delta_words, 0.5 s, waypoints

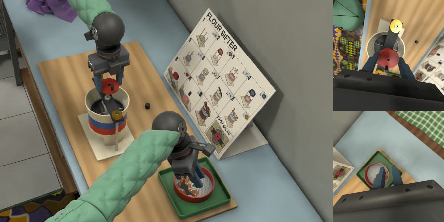R 180 1211 871, 46 88 -9, -19 0 -98, 20. L -85 1141 1152, 0 100 0, 86 -1 50, 57. Base. Camera 1369, 6 73 68, 100 -7 0

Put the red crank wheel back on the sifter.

R down 1 away 1 L left 5 down 9 near 5 tipaway 0 close 10
